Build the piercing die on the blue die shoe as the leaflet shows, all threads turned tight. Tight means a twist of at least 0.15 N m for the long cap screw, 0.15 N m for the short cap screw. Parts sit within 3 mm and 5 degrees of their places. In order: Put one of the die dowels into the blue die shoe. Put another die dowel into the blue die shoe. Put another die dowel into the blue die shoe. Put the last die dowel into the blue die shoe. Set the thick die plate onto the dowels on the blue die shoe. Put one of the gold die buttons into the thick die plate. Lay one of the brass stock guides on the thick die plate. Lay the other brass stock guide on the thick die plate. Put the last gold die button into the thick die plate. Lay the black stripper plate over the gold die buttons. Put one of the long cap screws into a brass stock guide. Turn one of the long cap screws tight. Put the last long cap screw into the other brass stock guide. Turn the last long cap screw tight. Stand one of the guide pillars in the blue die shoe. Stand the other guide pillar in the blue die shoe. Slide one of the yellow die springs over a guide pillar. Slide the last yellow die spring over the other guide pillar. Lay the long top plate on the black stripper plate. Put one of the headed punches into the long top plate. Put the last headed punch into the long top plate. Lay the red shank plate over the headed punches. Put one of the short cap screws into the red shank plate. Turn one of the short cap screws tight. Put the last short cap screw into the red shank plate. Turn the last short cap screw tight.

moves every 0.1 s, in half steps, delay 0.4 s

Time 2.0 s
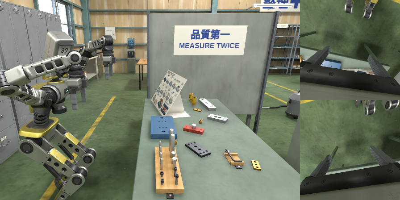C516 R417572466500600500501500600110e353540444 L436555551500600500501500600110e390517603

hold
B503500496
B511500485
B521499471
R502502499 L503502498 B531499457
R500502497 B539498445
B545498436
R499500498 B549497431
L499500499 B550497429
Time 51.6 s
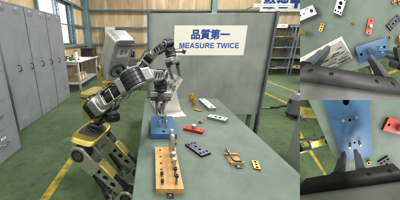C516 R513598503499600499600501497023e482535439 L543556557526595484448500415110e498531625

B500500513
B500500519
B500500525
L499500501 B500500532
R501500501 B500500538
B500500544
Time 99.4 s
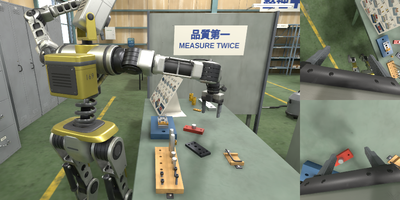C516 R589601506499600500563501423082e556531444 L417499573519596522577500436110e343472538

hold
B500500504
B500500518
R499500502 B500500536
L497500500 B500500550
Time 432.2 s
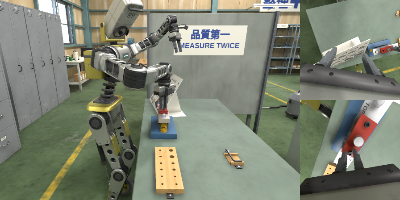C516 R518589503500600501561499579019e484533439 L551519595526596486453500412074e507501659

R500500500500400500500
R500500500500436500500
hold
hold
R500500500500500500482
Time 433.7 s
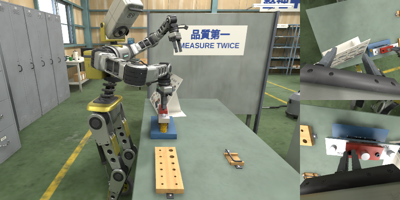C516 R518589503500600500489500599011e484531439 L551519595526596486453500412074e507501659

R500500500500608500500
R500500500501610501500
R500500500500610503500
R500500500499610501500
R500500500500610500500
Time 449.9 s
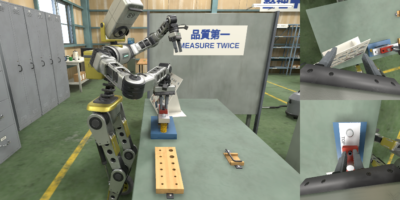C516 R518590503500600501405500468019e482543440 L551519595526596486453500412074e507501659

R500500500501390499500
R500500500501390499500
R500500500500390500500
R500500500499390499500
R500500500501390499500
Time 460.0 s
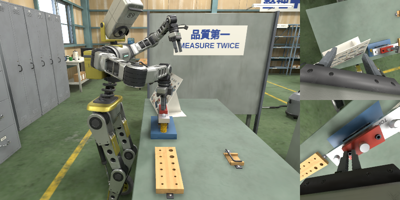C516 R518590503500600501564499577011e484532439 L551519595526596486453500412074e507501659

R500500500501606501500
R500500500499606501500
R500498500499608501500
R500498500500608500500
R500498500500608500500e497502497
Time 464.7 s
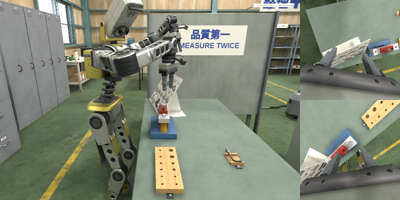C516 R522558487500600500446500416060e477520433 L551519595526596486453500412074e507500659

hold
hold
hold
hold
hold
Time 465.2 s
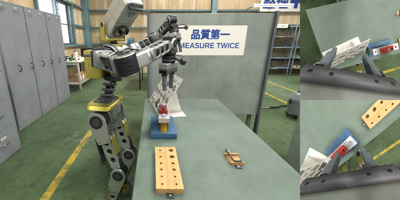C516 R522558487500600500446500416060e477520433 L551519595526596486453500412074e507500659

done
